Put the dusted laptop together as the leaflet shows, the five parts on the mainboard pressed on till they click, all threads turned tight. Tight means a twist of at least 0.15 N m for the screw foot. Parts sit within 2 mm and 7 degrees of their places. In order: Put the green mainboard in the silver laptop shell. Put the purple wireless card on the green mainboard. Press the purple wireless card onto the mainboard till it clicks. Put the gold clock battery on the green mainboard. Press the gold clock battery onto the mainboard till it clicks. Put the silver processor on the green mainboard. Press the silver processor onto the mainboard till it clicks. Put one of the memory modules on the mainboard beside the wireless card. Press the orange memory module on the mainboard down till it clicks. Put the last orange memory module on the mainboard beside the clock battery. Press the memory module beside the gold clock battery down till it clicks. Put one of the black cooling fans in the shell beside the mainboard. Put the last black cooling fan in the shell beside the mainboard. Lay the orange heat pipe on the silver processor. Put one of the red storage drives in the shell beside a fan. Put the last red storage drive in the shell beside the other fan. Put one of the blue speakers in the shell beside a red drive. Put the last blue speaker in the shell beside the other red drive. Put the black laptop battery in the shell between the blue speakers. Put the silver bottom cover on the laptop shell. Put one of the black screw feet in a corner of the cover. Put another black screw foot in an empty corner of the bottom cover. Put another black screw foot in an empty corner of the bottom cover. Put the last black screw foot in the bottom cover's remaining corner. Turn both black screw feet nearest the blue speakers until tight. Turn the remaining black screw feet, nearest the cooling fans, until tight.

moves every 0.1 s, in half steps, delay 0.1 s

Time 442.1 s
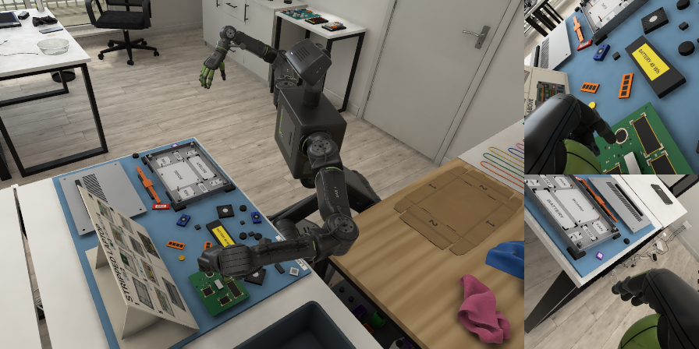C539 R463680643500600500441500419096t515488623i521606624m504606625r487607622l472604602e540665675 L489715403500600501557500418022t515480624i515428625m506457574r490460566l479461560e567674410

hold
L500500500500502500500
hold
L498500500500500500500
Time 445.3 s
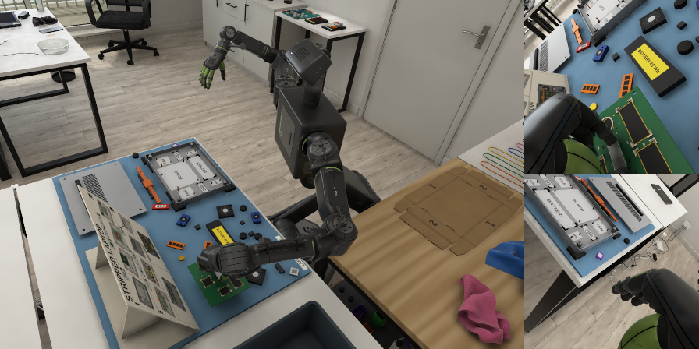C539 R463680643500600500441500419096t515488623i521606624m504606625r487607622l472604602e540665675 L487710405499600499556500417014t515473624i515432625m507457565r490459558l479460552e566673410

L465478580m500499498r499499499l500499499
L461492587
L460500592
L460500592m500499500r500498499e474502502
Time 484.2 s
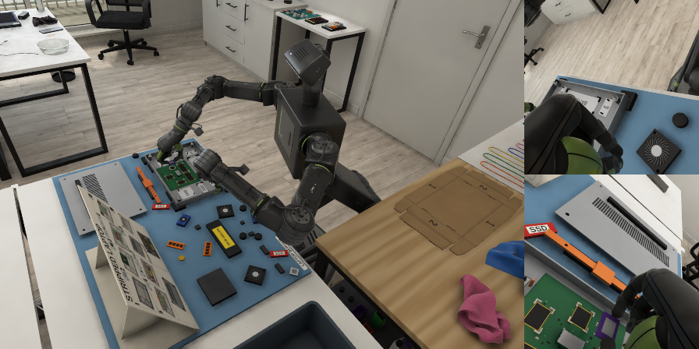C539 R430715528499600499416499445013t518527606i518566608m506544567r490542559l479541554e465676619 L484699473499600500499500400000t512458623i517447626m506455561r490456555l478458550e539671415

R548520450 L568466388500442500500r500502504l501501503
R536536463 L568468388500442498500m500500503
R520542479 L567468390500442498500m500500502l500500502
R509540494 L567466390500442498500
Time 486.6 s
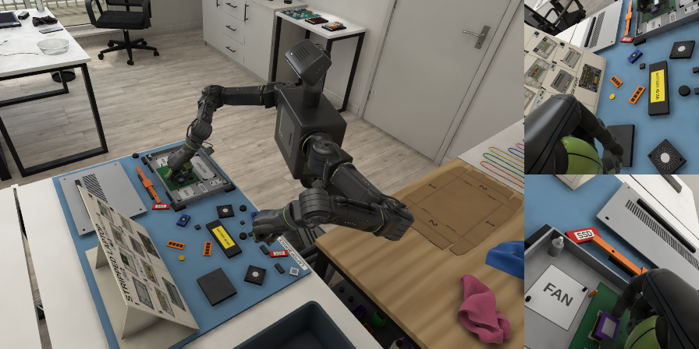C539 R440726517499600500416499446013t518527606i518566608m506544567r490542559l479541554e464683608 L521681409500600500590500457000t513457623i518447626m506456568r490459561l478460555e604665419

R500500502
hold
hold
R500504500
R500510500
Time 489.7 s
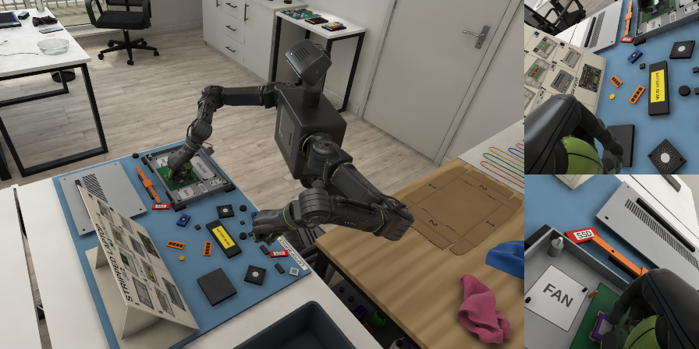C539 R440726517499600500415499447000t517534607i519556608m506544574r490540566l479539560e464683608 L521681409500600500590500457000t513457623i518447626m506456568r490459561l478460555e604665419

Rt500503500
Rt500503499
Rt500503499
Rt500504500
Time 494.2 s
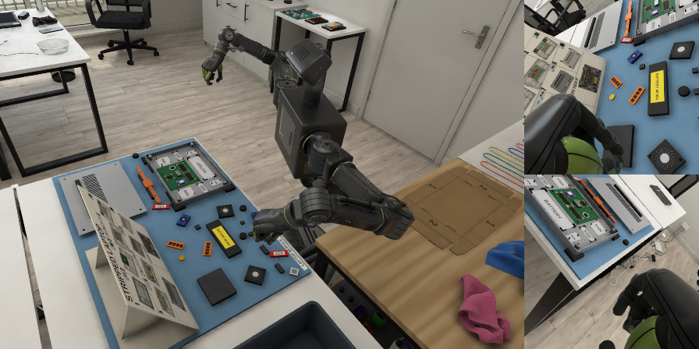C539 R461681641499600499441499419017t517524607i517570608m507543574r490540566l479539559e538666675 L521681409500600500590500457000t513457623i518447626m506456568r490459561l478460555e604665419

hold
hold
hold
hold
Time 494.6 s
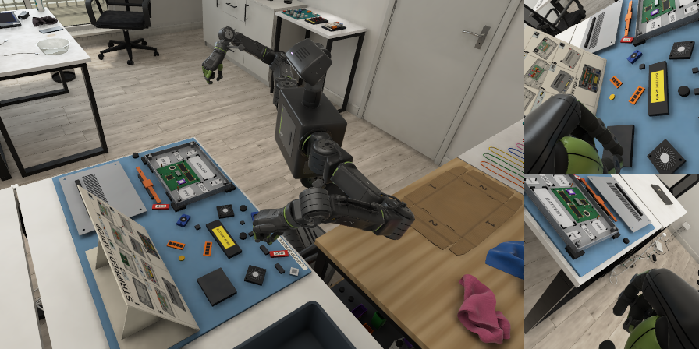C539 R461681642499600500442499419017t517524607i517570608m507543574r490540566l479539559e538666675 L521681409500600500590500457000t513457623i518447626m506456568r490459561l478460555e604665419

R498500499
R495500497
hold
R498500499
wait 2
Lt501499499i500499500
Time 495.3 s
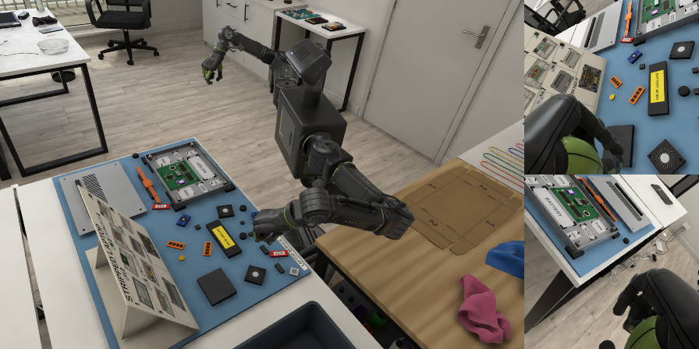C539 R461681642499600500442499419017t517524607i517570608m507543574r490540566l479539559e538666675 L521681409500600500590500457000t513457623i518447626m506456568r490459561l478460555e604665419

Lt501511502i499485503m500500501
Lt499530503i498470503m500500503r500500502l501501501
Lt501542502i498457499m500500505r500501503l501501502
Lt501544498i499461495m500500505r500501505l501501503
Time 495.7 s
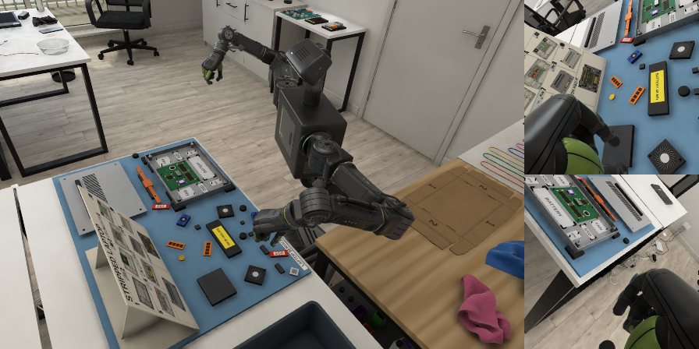C539 R461681642499600500442499419017t517524607i517570608m507543574r490540566l479539559e538666675 L521681409500600500590500457019t513475626i517426629m506456570r490459561l479460556e604665419

Lr500501503l500501504
Lt501516497i500489497m500500502l500500502
Lr500500501l500500501
hold
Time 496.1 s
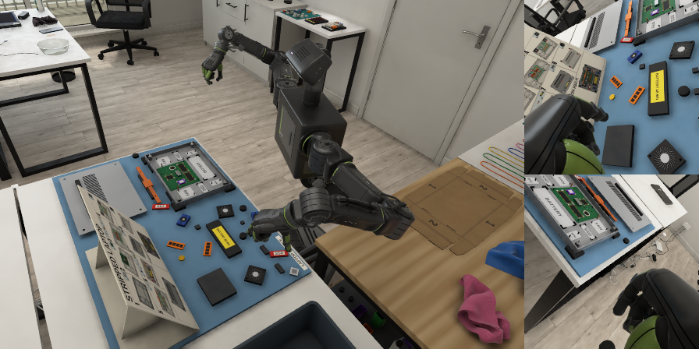C539 R461681642499600500442499419017t517524607i517570608m507543574r490540566l479539559e538666675 L521681409500600500590500457072t515512623i516393623m506456574r490460565l479461559e604665419

hold
L479510505500498500500t500488502i499512502
L457520510500496500500t500484501
L432534518500492500500t500485499i499513501
L413544524500490502500t500490494i500512492
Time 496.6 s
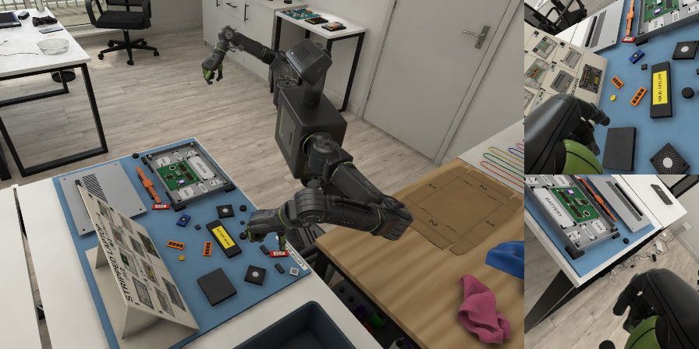C539 R461681642499600500442499419017t517524607i517570608m507543574r490540566l479539559e538666675 L515684411500600500591500459054t515500625i515405626m506456574r490460566l479461559e600665417

L400550528500490502500t500490487i500511488
L392552529500488500500t501489484i501512483
L390554530500488500500t501489488i501510489
L390556530500488502500t501487493i501510494
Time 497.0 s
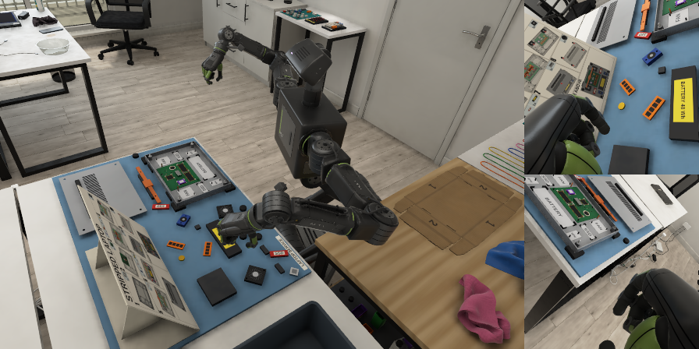C539 R461681642499600500442499419017t517524607i517570608m507543574r490540566l479539559e538666675 L496694417500600500594500465035t516488613i515419614m506456574r490460566l479461559e590666413

L390556530500488502500i501509499
L392556529499488502500t500498499i500502499m500500499
L396558528499488502500t500500499i500502499m500500497r500500497l500499498
L405564526500490500500t500501500i500502500m500500501r499500500l500500501e417520503
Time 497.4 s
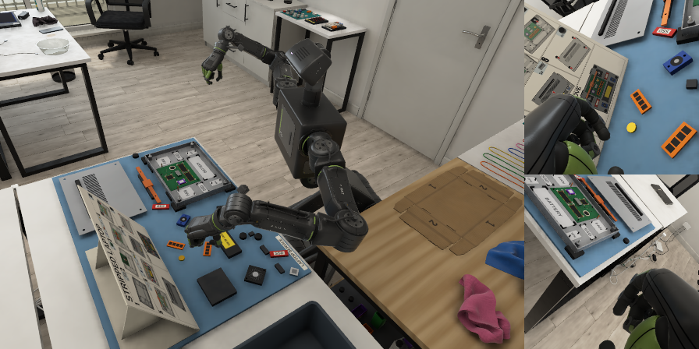C539 R461681642499600500442500419017t517524607i517570608m507543574r490540566l479539559e538666675 L473706424500600501596500473018t517476606i517430608m506456574r490460566l479461559e570670410

L430572518500492500500t500499500m500500501r500500501l500500501
L457576510499494502500i500501500
L480568503t501497500i501503499m500500498r500500498l500500498
L494548499t501500500i500501499m500500499r499500500l501500500
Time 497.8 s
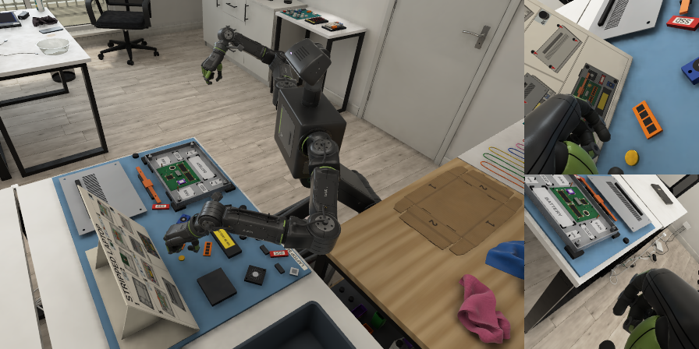C539 R460682642499600500442500419017t517524607i517570608m507543574r490540566l479539559e538666675 L458721429500600501598500479018t516476606i517431608m506456574r490460566l479461560e556675411

L500524498t500498499i500503499m500500498r500500498l500500498
Lt500499500i500499500m500500501r500500501l500500501
Li500499501
Lm500500502
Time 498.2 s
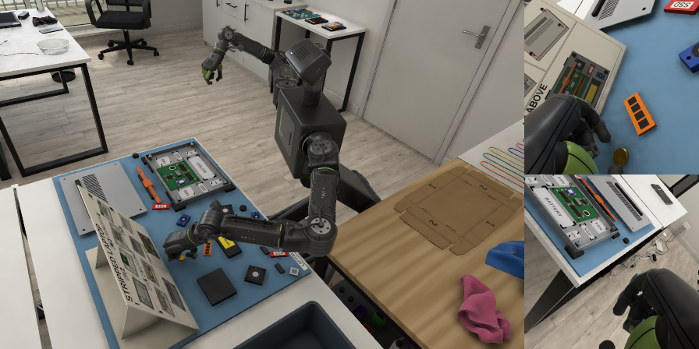C539 R460682642499600500442500419017t517524607i517570608m507543574r490540566l479539559e538666675 L457728429499600501598501479015t517474606i517433607m506457573r490460565l478461559e555677411

L502500500r500500501
L500510500
L500520498500498498500
L500524498
L500520500
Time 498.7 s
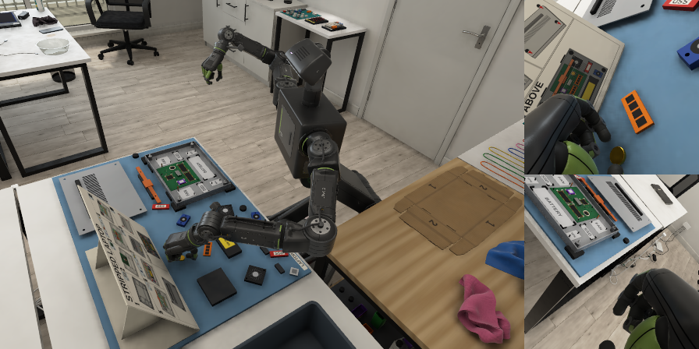C539 R461682642499600500442500419017t517524607i517570608m507543574r490540566l479539559e538666675 L457731429500600500598500480015t517474606i517432608m506457574r490460566l478461559e555678411

L500512500
hold
hold
hold
hold
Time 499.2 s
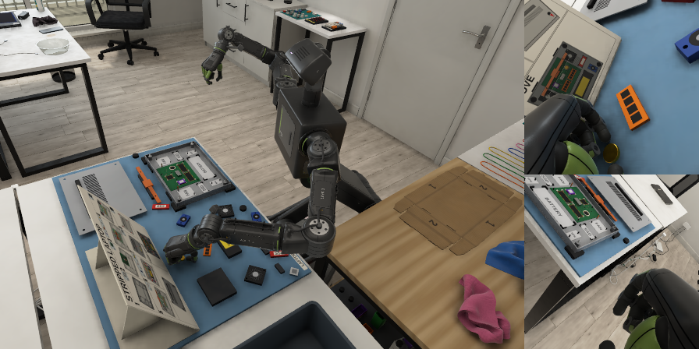C539 R460682642499600500442499419017t517524607i517570608m507543574r490540566l479539559e538666675 L457733429500600500598500480015t517474606i517432608m506457574r490460566l478461559e555678411

L500502498
L498502499
Li499499500
Li499499501
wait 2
Lt500495500i500504501
hold
Li500505500
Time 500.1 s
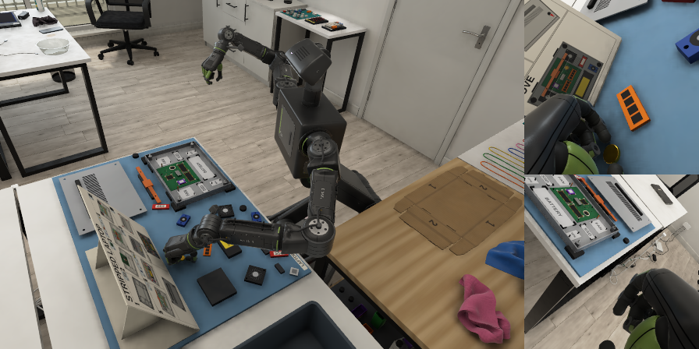C539 R461682642499600500442499419017t517524607i517570608m507543574r490540566l479539559e538666675 L456733429500600500598501480012t517472606i517434608m506457574r490460566l478461559e555679411

Li501505500
Lt501499500i501505500
L502502500t500502500i500505500
Li500501500
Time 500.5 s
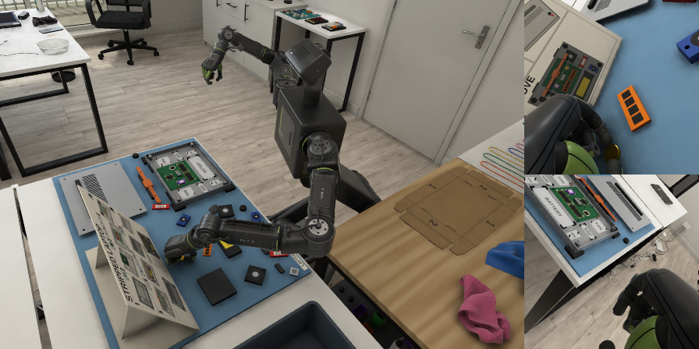C539 R460682642499600500442499419017t517524607i517570608m507543574r490540566l479539559e538666675 L456733429500600500598500480007t518469606i518438608m506457574r490460566l478461559e554679411

Lt500498499i500502499m500500498r500500498l501500499
L502498500t500498499m500500497r500500497l501500497
L502490500t500497499i500503499m500500497
L500474500m500500497r500500497
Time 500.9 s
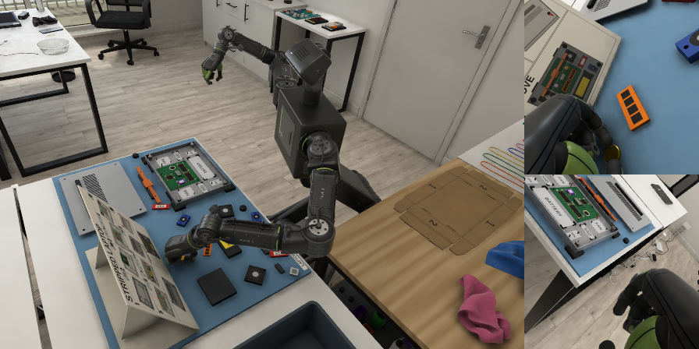C539 R460682642499600500442500419017t517524607i517570608m507543574r490540566l479539559e538666675 L457733429500600500598500480007t517469606i518439608m506456572r490460564l479461558e555679411

L500460498m500500497r500500497l500500498
L500452500t500498499i501504498m500500497l500500498
L500450500m500500497r500499498l500499498
L496448511
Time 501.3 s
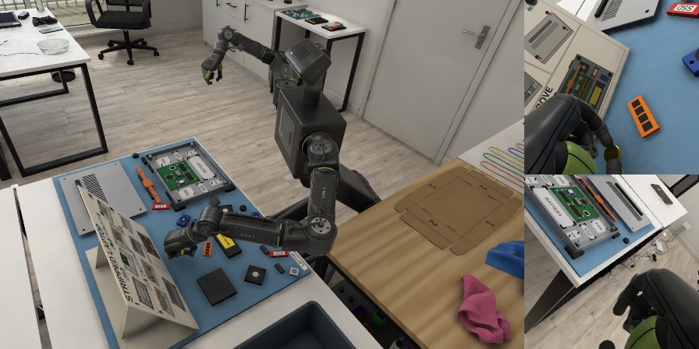C539 R460682642499600500442500419017t517524607i517570608m507543574r490540566l479539559e538666675 L456724429500600500598500480006t518469606i518439608m506456569r490460561l479461555e555677411

L492446529500498500500
L483456559500496500500m500499499r500499499l500499499e474488504
L473474595500494500500e453490509
L466490619500492500500
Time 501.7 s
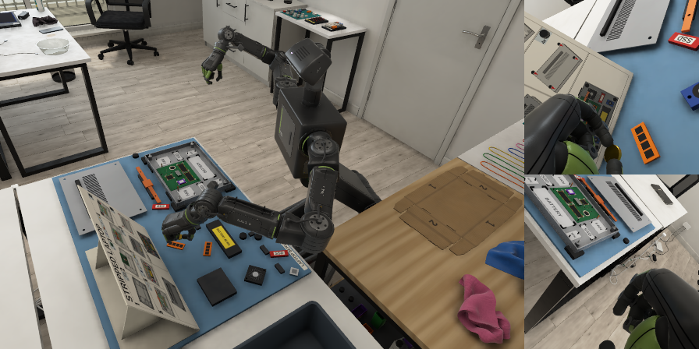C539 R461681642499600500442500419017t517524607i517570608m507543574r490540566l479539559e538666675 L454714438500600500598500482006t518469606i518439608m506456567r490459560l478459554e552674412

L465498629500492500500
L465498631500492500500
L465498631500490500500
L467498631500490500500e405500551
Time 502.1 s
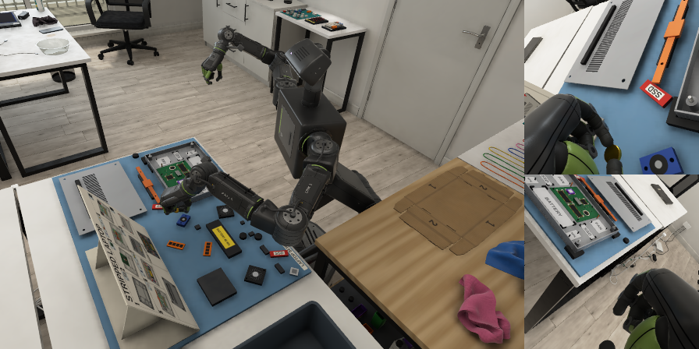C539 R460682642499600500442500419017t517524607i517570608m507543574r490540566l479539559e538666675 L447714466500600500599500488007t518469606i518439608m506455566r490459559l478459554e536675417

L466500629500490500500e402498564
L466500629500490500500e404498574
L465498629502492501500e406500588
L466498629502492501500e415500594
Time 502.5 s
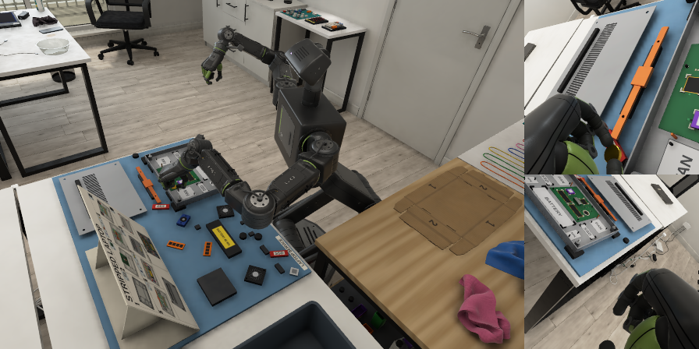C539 R460682642499600500442500419017t517524607i517570608m507543574r490540566l479539559e538666675 L440714495500600500600500495007t518469606i518439608m506455566r490459559l478459554e514675431

L466498629500490500500e420494605
L466500629500490500500
L468504627500492500500
L474518607500494502500
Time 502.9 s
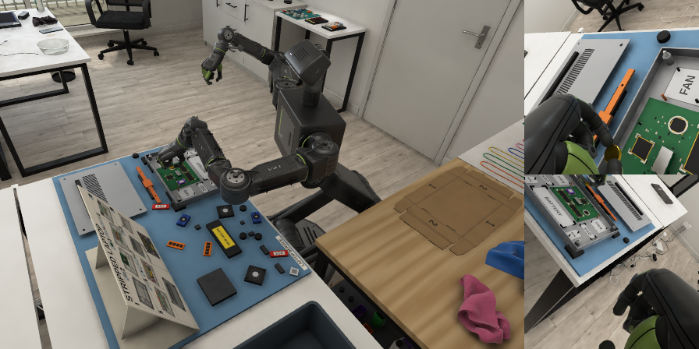C539 R460682642499600500442500419017t517524607i517570608m507543574r490540566l479539559e538667675 L432714523501600500600499502007t518469606i518439608m506455566r490459559l478459554e497674453

L482544574500496502500
L491558541
L498552517500498502500e497522523
L501536504
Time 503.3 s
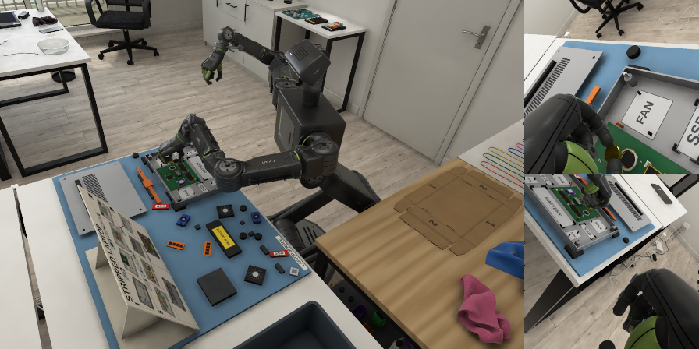C539 R460682642499600500442500419017t517524607i517570608m507543574r490540566l479539559e537667675 L429724538500600500600500505007t518469606i518439608m506455566r490459559l478459554e491679470

hold
hold
hold
L501498498
hold
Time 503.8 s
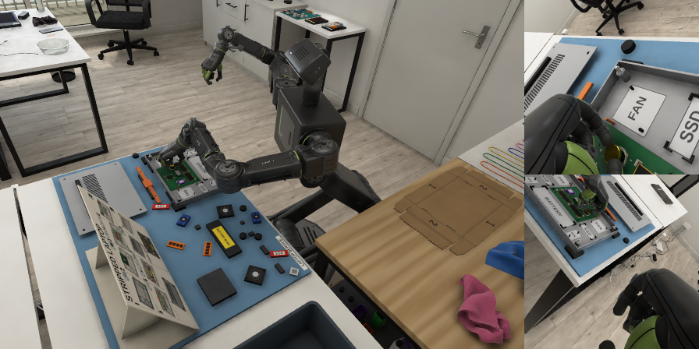C539 R460682642499600500442500419017t517524607i517570608m507543574r490540566l479539559e538666675 L429727538500600500600500506007t518469606i518439608m506455566r490459559l478459554e491680471

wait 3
L503500497
L503504495
L503504495
hold
hold
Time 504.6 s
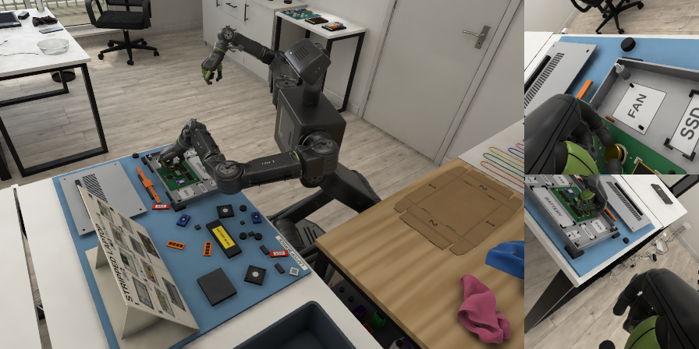C539 R460682642499600500442500419017t517524607i517570608m507543574r490540566l479539559e538666675 L429728538500600500600500506007t518469606i518439608m506455566r490459559l478459554e492681470

L500504500
L500510500502500500500
L502508500
hold
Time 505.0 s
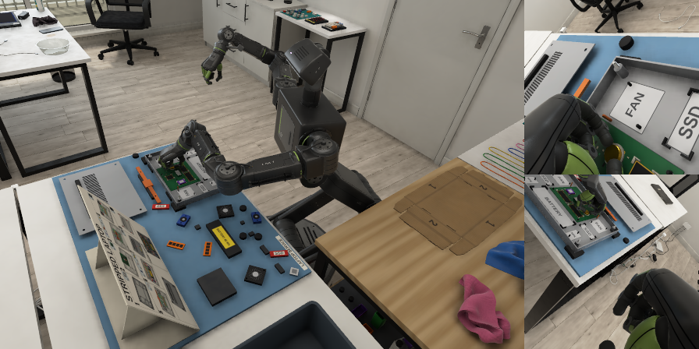C539 R460682642499600500442500419017t517524607i517570608m507543574r490540566l479539559e538666675 L429729538500600501600500506007t518469606i518439608m506455566r490459559l478459554e492682471

hold
Li500503499
Lt500499500i500501500
Lt500501500i500499500
Lt500504500i500497500
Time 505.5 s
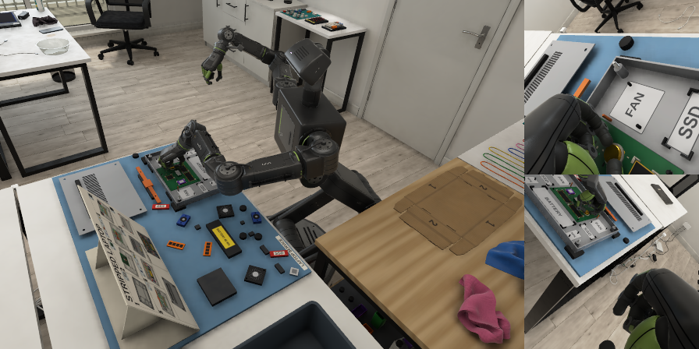C539 R460682642499600500442499419017t517524607i517570608m507543574r490540566l479539559e538666675 L429729538500600501600500506007t518469607i518438608m506455566r490459559l478459554e492682470

hold
hold
L500498498t500501500i500497501
L500490498
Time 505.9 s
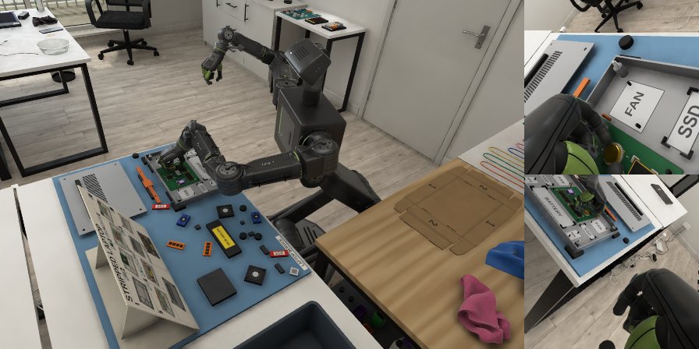C539 R460682642499600500442500419017t517524607i517570608m507543574r490540566l479539559e538666675 L429730538500600501600500506011t518472606i518437607m506455566r490459559l478459554e492682470

L502484500i499497501
L502486500t500499500m500501504r500500502l500500502
Li499500500m500501505r500502503
Lm500500506r500502504l501502503
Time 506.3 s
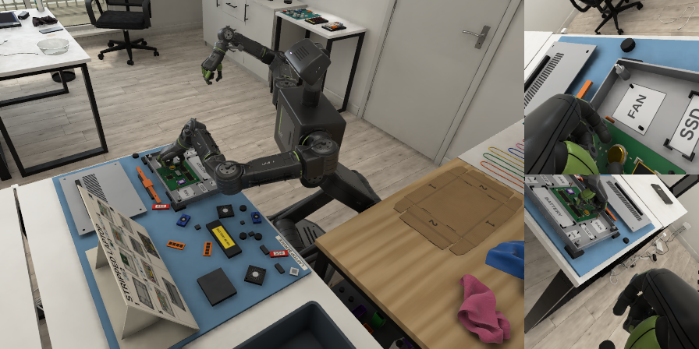C539 R460682642499600500442500419017t517524607i517570608m507543574r490540566l479539559e538666675 L429728538500600501600500506012t518472606i517434608m506456568r490459560l478459554e492681470

Lm500500504l501502503
Lt500495500i501505500m500500503r500500504l500501504
hold
Li501505500l500500502
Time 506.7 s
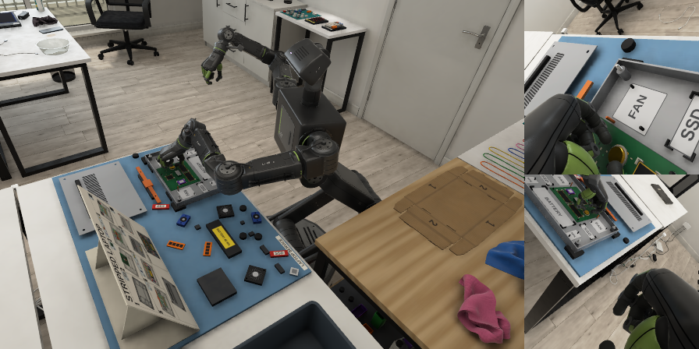C539 R460682642499600500442500419017t517524607i517570608m507543574r490540566l479539559e538666675 L429728538500600501600500506008t518470606i518436608m506457574r490461565l479461559e492681470

Li501505500
Li500505500
Lt500499500i500505500
Lt500497500i500505500
